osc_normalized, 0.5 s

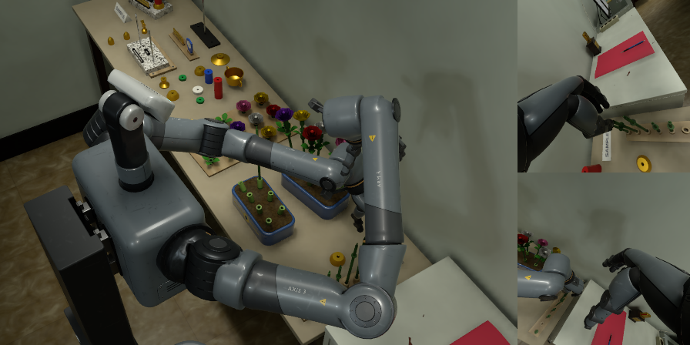R 500 -175 1366, 0 0 -100, 100 0 0, 96, tips 17 -13 122, 29 106 124, 6 107 125, -18 107 121. L 572 -166 1029, -1 1 -100, -34 94 1, 22, tips 17 -27 123, 25 -66 125, 6 -66 124, -13 -40 67. Base. Camera -193 -765 2333, 37 54 -76, 83 -56 1

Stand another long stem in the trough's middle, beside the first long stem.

[0.000, 0.000, 0.000, 0.000, 0.000, 0.000, -1.00, 0.000, 0.000, 0.000, 0.000, 0.000, 0.000, 0.000, 0.000, 0.000, 0.000, 0.000, 0.000, 0.018, 0.036, -0.235, -0.050, -0.003, 0.006, 0.54, 0.000, 0.000, 0.000, 0.000, 0.000, 0.000, 0.000, 0.000, 0.000, 0.000, 0.000, 0.000, 0.000, 0.000, 0.000]
